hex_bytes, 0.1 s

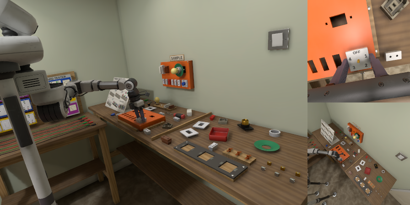R -134 393 1118, 11 99 8, 57 0 -82, 51. Base. Camera 465, -3 26 96, 99 13 0

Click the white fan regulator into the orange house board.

803800805800800800A56800800800
